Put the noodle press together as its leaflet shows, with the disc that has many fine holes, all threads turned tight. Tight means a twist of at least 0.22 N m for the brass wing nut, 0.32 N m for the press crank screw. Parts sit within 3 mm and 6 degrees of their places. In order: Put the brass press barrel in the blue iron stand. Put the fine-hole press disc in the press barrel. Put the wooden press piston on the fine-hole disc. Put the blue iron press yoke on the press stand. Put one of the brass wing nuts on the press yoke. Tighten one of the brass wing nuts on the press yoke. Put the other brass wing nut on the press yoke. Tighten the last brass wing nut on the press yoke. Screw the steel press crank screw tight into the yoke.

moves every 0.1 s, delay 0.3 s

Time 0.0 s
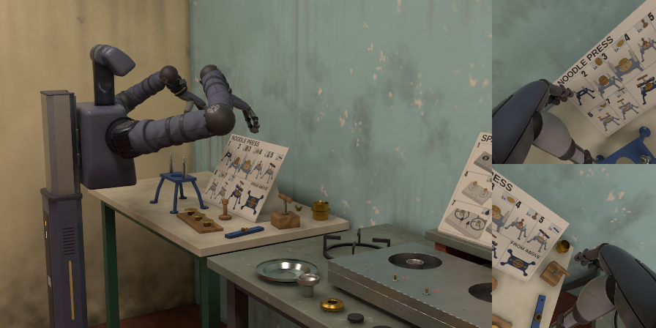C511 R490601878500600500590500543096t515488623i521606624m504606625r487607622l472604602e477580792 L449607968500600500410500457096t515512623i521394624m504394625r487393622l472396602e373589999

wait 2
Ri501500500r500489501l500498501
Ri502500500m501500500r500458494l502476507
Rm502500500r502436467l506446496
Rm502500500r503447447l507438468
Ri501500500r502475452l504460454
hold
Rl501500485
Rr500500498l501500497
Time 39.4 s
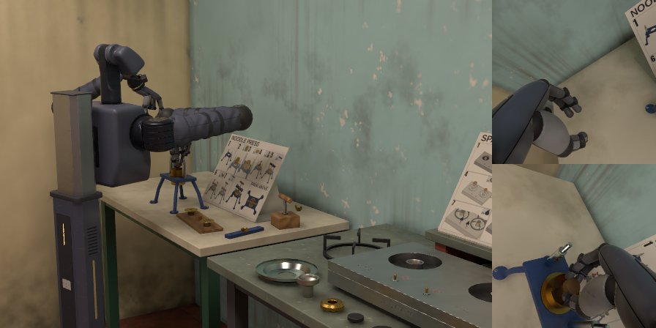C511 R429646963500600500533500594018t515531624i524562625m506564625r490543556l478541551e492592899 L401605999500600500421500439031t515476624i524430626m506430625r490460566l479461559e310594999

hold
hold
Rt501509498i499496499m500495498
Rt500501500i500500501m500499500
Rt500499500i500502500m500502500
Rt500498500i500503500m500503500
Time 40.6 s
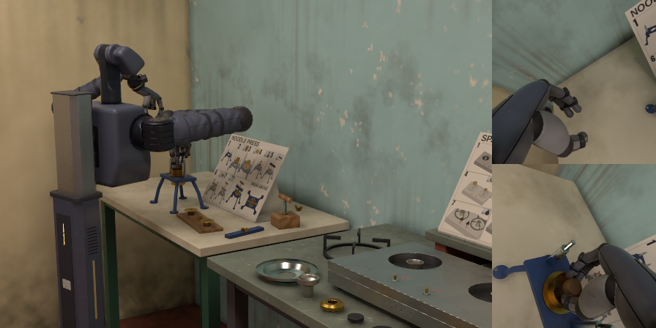C511 R429647963500600500533500594027t515526624i524567625m506569625r490543556l478541551e492594900 L401605999500600500421500439031t515476624i524430626m506430625r490460566l479461559e310594999

R500496500r500500502l501499504
R500489500r500500502l500501503
R500480500r500500502l501500502
R501473499r500500502
R505467494500499500500r500500502
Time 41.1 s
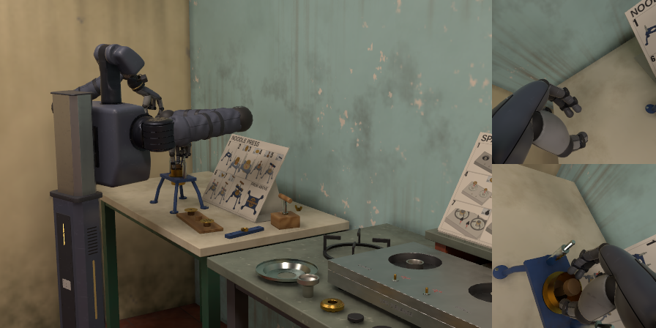C511 R429646963500600500533500594040t514520624i524574625m507574625r490540562l479539558e492593900 L401605999500600500421500439031t515476624i524430626m506430625r490460566l479461559e310594999

R512461486500496500500r500500502e512479477
R521464476500492500500e519483463
R528474467500489500500e526494449
R533486462500487500500e527503439
R536494460500486500500
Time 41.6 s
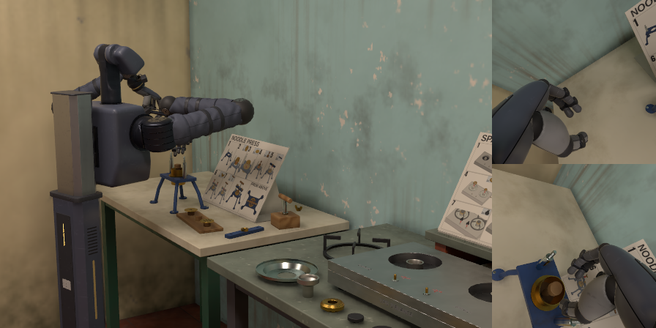C511 R431631961500600500530500595040t515520624i524574625m507574625r490540565l479539560e494585895 L401605999500600500421500439031t515476624i524430626m506430625r490460566l479461559e310594999

R536499460499485500500
R536503461499484500500
R536507461500483500500
R536510461500482500500
R533513459499483500500
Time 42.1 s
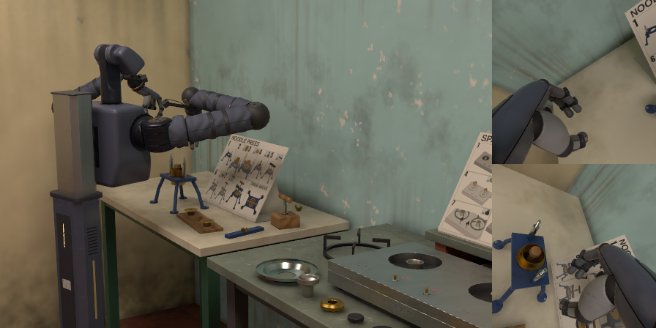C511 R449624941500600500507500600040t515520624i524574625m507574625r490540566l479539560e507588862 L401605999500600500421500439031t515476624i524430626m506430625r490460566l479461559e310594999

R529516458499484500500
R526519457500486500500
R524520457500487500500
R523520456499488499500
R523520456499489499500
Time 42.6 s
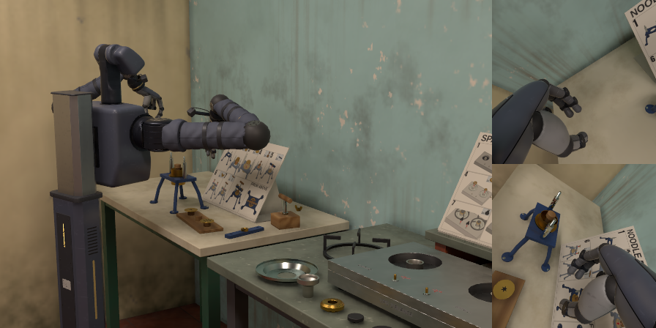C511 R467630919500600500476500597040t515520624i524574625m507574625r490540566l479539560e503598823 L401605999500600500421500439031t515476624i524430626m506430625r490460566l479461559e310594999

R522521456500490500500
R521521456500490500500
R521522455499490500500e472496471
R521523456499491500500e474499476
R521523457500491500500
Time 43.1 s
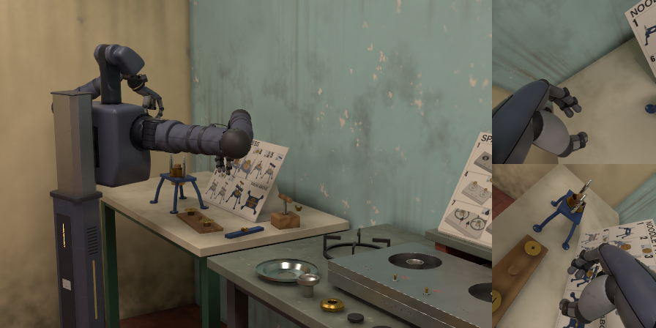C511 R480642892500600501455499589040t515520624i524574625m507574625r490540566l479539560e484598792 L401605999500600500421500439031t515476624i524430626m506430625r490460566l479461559e310594999

R520524456500491499500
R518525459499491499500
R516525465499492500500
R512522476499495500500
R506519488
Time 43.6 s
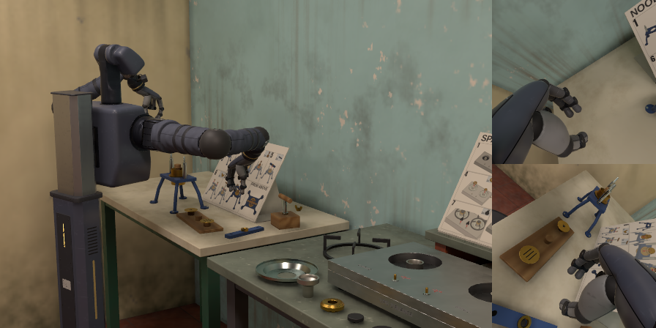C511 R490653871500600501442499581040t515520624i524574625m507574625r490540566l479539560e473597783 L401605999500600500421500439031t515476624i524430626m506430625r490460566l479461559e310594999

R501513497
R500506500
R500501500500499500500
hold
hold
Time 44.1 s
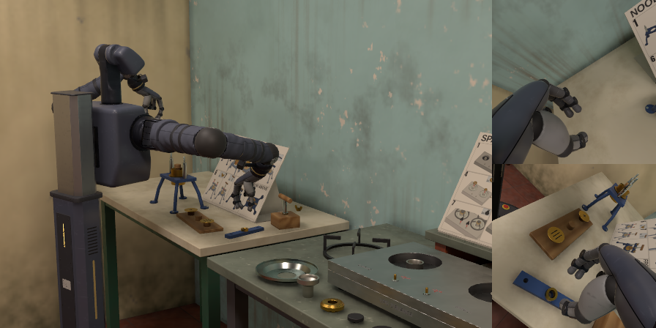C511 R495664860500600500436500576040t515520624i524574625m507574625r490540566l479539560e471596782 L401605999500600500421500439031t515476624i524430626m506430625r490460566l479461559e310594999

R500506500
R500513500
R500522500
R500528501
R500527500
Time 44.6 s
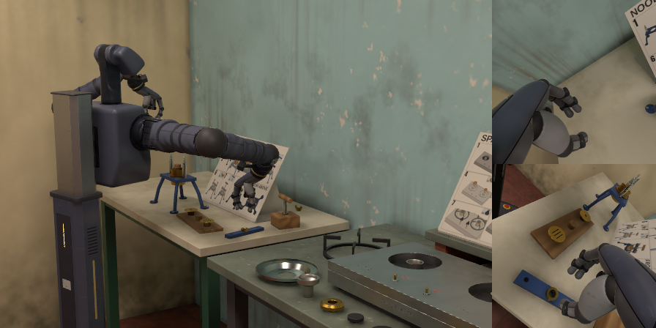C511 R495665860500600500435500576040t515520624i524574625m507574625r490540566l479539560e471596782 L401605999500600500421500439031t515476624i524430626m506430625r490460566l479461559e310594999

R500523500
R500518500
R499515500
R499512500
R500509500
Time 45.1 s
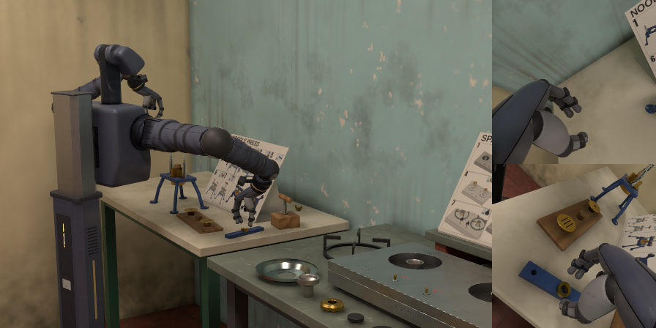C511 R495679860500600500435500576040t515520624i524574625m507574625r490540566l479539560e476597786 L401605999500600500421500439031t515476624i524430626m506430625r490460566l479461559e310594999

R500505500
hold
hold
hold
Rt500508500i500492500m500492500
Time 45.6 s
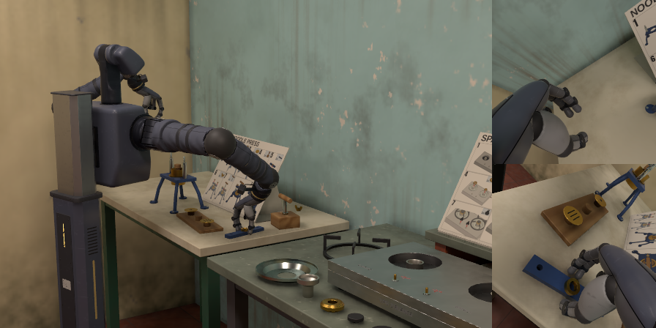C511 R495684860500600500435500576040t515520624i524574625m507574625r490540566l479539560e477597787 L401605999500600500421500439031t515476624i524430626m506430625r490460566l479461559e310594999

Rt500512500i500488500m500488500
Rt500512500i500488500m500488500
Rt501504499i500498499m500498499
Rt502514496i499494498m499495497r500500498l500501498
Rt503526490i498489495m499490494r500500497l500500497
Rt503530488i498485495m499486494l501500497
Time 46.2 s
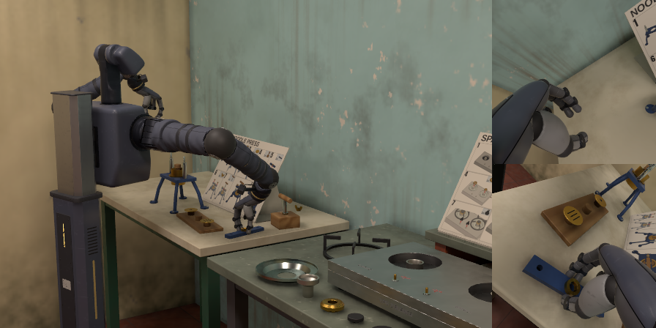C511 R495684860500600500435500576025t514526625i524566626m507566626r490540566l479539560e477597787 L401605999500600500421500439031t515476624i524430626m506430625r490460566l479461559e310594999

Rr500500497l501500497
Rt503530488i498483495m499485494r500500497
Rl500500497
R500495500r500500497l500500498
R500488500
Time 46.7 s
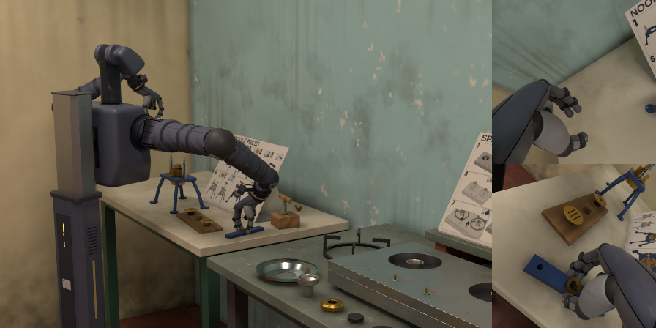C511 R495684860500600500435500576022t515529624i524566625m506566625r490540562l479539556e477597787 L401605999500600500421500439031t515476624i524430626m506430625r490460566l479461559e310594999

R497480505500498500500t504530488r500501497l500501498
R491473514500495500500e499503499
R485468523500491500500
R480467531500488499500r499501499l500501499
R476468536500486500500
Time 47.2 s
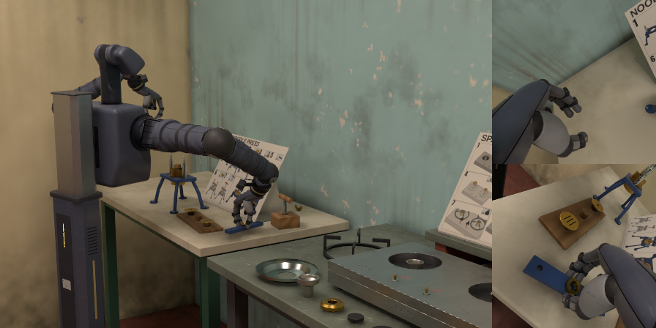C511 R494679861500600500433500574022t514529624i524566625m506566625r491541558l479540553e476597786 L401605999500600500421500439031t515476624i524430626m506430625r490460566l479461559e310594999

R476469537500485500500
R476469537500485500500r500501499l500501499
R475470537500485501500
R475471538500485501500
R475471538500485500500
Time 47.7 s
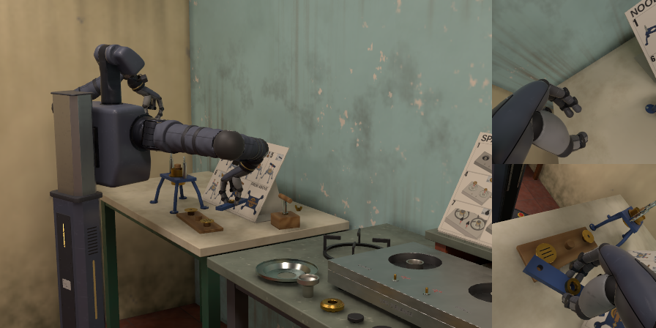C511 R483662879501600500417501556022t514529624i524566625m506566625r490542557l478541552e484599792 L401605999500600500421500439031t515476624i524430626m506430625r490460566l479461559e310594999

R475471538500484500500e529498550
R475471538501484500500e526494556
R475472539501484500500e522493559
R475472538500483501500e517492562 Le501500500
R475472539500483501500e512489563
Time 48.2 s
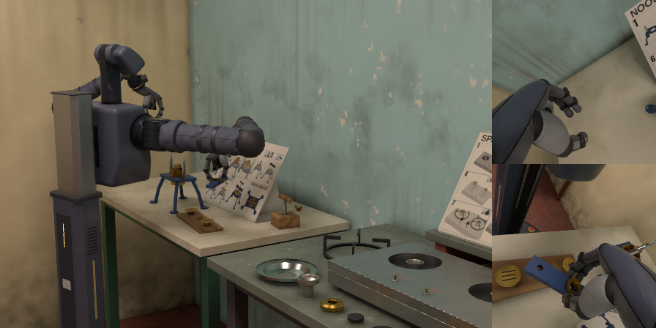C511 R470646899501600500405501530022t514529624i524566625m506566625r490542556l478542551e500601815 L401605999500600500421500439031t515476624i524430626m506430625r490460566l479461559e310594999

R475473539500483500500e506488565
R474473539501483500500e500488565
R474474539501482500500e494485564
R474476540500482500500
R474478541500482500500
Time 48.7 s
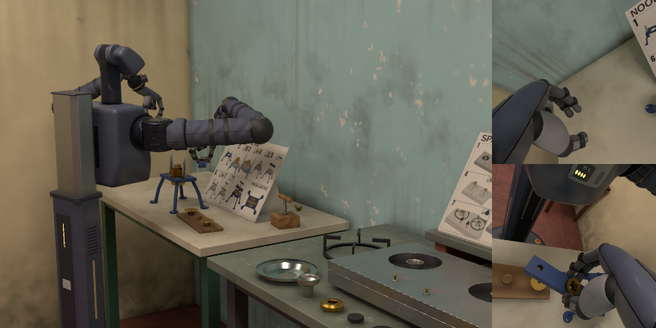C511 R456632921500600500400500498022t514529624i524566625m506566625r490542556l478542551e508596849 L401605999500600500421500439031t515476624i524430626m506430625r490460566l479461559e310594999

R473481542500482500500
R473485543501483500500e471489559
R472492543501486500500e467491555
R472501543500488500500e465497549
R476510537500491500500e468502540
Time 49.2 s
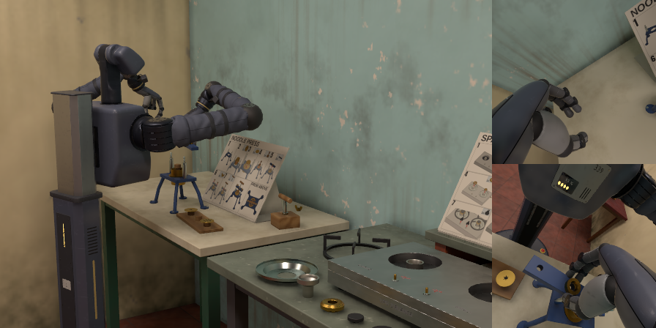C511 R442621943500600499406500465022t514529624i524566625m506566625r490542556l478542551e500590885 L401605999500600500421500439031t515476624i524430626m506430625r490460566l479461559e310594999

R483518527501495500500e478507526
R491521516501498499500e488510514
R497517506e496508505
R500510500501500500500e501506500
R500504499e502502498
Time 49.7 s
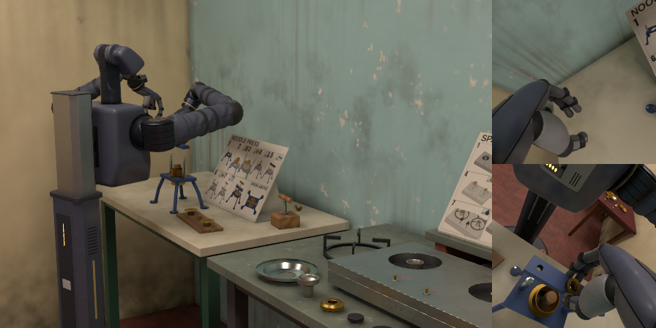C511 R430625962500600499414499450022t514529624i524566625m506566625r490542556l478542551e484589909 L401605999500600500421500439031t515476624i524430626m506430625r490460566l479461559e310594999

hold
hold
hold
R500500499
R501502498
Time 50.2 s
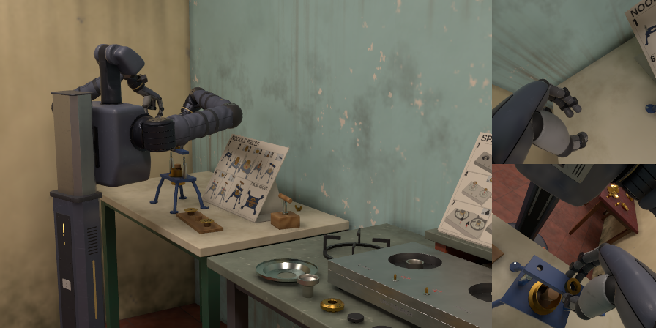C511 R430629963500600500414500449022t514529624i524566625m506566625r490542556l478542551e483592910 L401605999500600500421500439031t515476624i524430626m506430625r490460566l479461559e310594999

R501503498
R501503499
R501504499
R501504499
R500504500
R500504500
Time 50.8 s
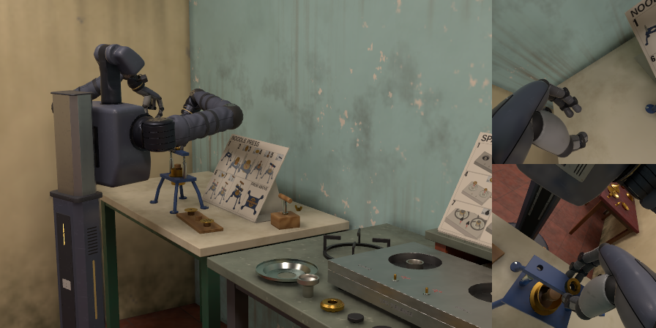C511 R430631963500600500414500449022t514529624i524566625m506566625r490542556l478542551e484593909 L401605999500600500421500439031t515476624i524430626m506430625r490460566l479461559e310594999

R500504500
R500504499
R500504499
R500504500
R500504500
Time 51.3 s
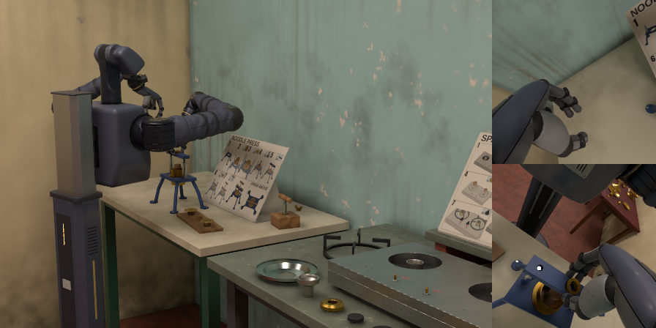C511 R430634963500600500414500449022t514529624i524566625m506566625r490542556l478542551e484594909 L401605999500600500421500439031t515476624i524430626m506430625r490460566l479461559e310594999

R499504500
R499504499i497483494
R500504499
hold
R500500500
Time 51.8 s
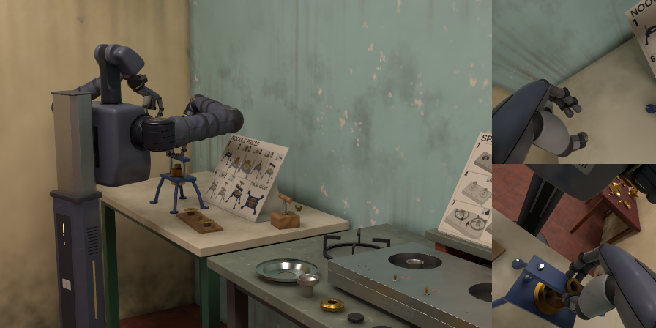C511 R430637963500600500414500450022t514529624i524566625m506566625r490542556l478542551e484596909 L401605999500600500421500439031t515476624i524430626m506430625r490460566l479461559e310594999

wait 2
R500501500t501516496i499491498m500493498
Rt501500500i500499500m500499500
Rt500499500i500502500m500501500
Rt500498500i500503500m500503500
Rt500497500i500504500m500504500
Rt500492500i500507500m500508500r500499502l500499501
Ri500505500m500506500r500497503l501497503
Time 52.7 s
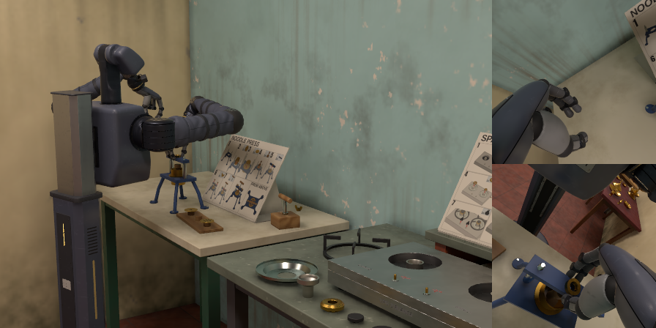C511 R430638963500600500414500449025t514527624i523567626m506567625r490542556l478542551e484597909 L401605999500600500421500439031t515476624i524430626m506430625r490460566l479461559e310594999

Rt501495500m500503500r500498506l501498505
Rr500499504
Ri501500500r500500503l500500502
R500496499m501500500r500500502l500501503
R500490499r500500502e499491501
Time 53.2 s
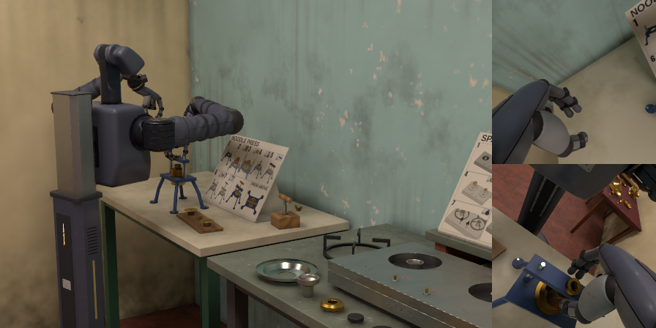C511 R430638963500600500414500449040t515519624i523574625m506574625r490540560l479539555e484597909 L401605999500600500421500439031t515476624i524430626m506430625r490460566l479461559e310594999

R500482500r500500502
R500477500r500500502l500500502
R500469500r500500502
R500461500r500500502e495479502
R500457500l501499501e494476501
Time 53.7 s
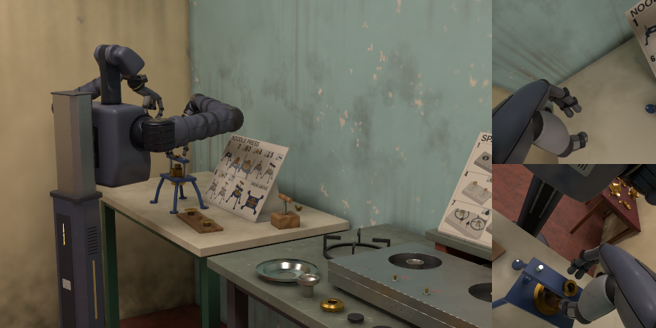C511 R430634963500600500414500449040t515519624i524574625m507574625r490540564l478540558e484594909 L401605999500600500421500439031t515476624i524430626m506430625r490460566l479461559e310594999

R499458499e493477501
R499466499e493482502
R500476500e495487501
R501487500
hold
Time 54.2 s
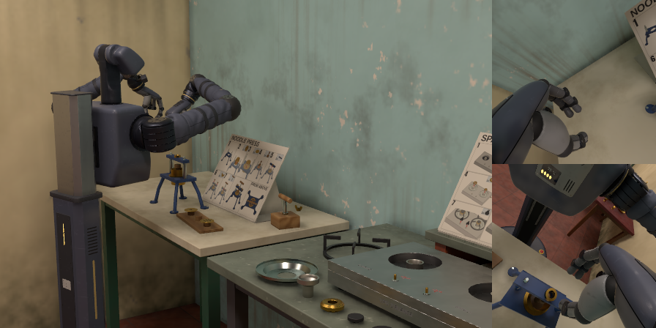C511 R430612963500600500414500449040t515519624i524574625m507574625r490540566l479539560e481582910 L401605999500600500421500439031t515476624i524430626m506430625r490460566l479461559e310594999

hold
hold
B501500503
B506500513
B512500528
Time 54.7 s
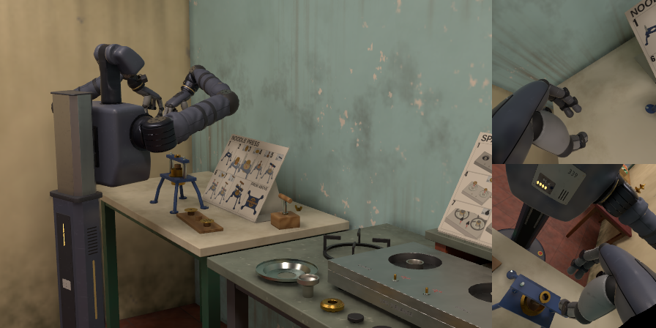C511 R430607963500600500414500449040t515519624i524574625m507574625r490540566l479539560e480580910 L401605999500600500421500439031t515476624i524430626m506430625r490460566l479461559e310594999

R499501503 L499501502 B518501543
B523501555
B528502563
B530502570
L500500500 B531502573
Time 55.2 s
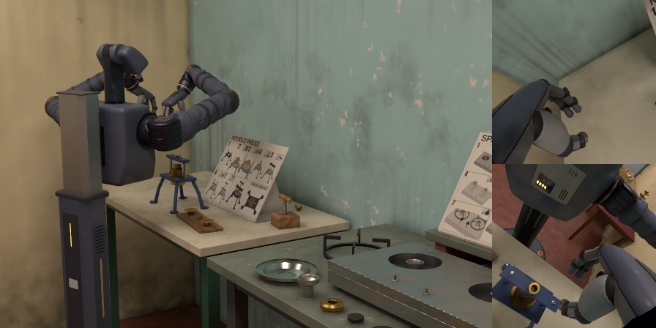C511 R424608975500600500420500440040t515519624i524574625m507574625r490540566l479539560e479580928 L389605999500600500429500430031t515476624i524430626m506430625r490460566l479461559e300594999

B532502572
B531502570
B528502565
B524501555
L500499498501500500500 B519501543
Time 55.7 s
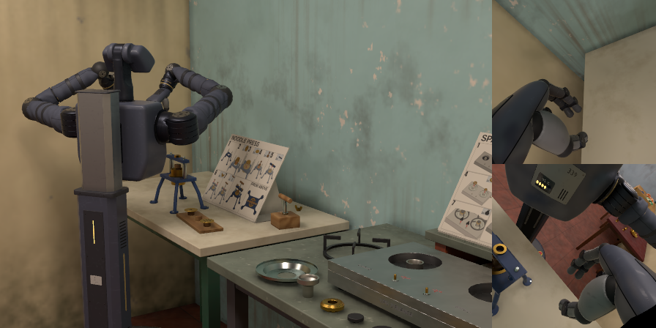C511 R405608999500600500439500421040t515519624i524574625m507574625r490540566l479539560e471580969 L360605999500600500450500414031t515476624i524430626m506430625r490460566l479461559e279594990

B513501530
R502499498 L502499499 B506501516
L502499499 B502500501
B501500489
B502500478
